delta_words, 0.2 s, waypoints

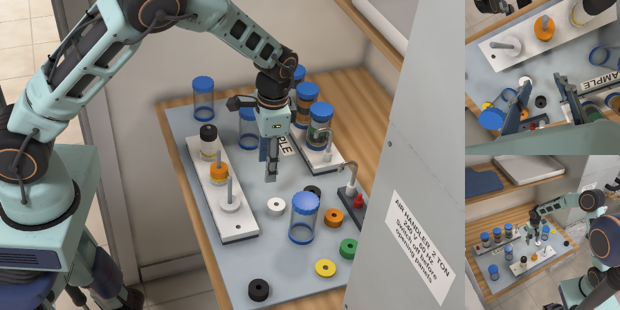R 86 882 917, -1 100 0, -17 0 99, 58. Base. Camera 989, 0 68 73, 100 -1 0

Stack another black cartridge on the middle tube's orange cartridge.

R right 53 down 7 near 8 ccw 5 tipright 1 B500500500
